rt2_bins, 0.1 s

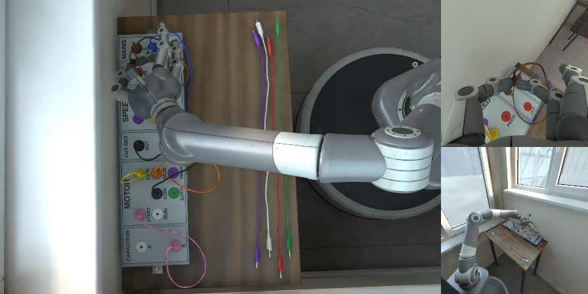R 658 -376 153, 10 -82 -57, -98 -18 9, 4, tips 0 -15 158, 30 97 175, 0 12 161, -30 97 175. Base. Camera 614 12 1373, -4 -11 -99, -90 43 -1

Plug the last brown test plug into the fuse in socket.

0 129 127 123 127 127 128 255 128 128 128 128 128 128 128 128 128 128 128 128 128 128 128
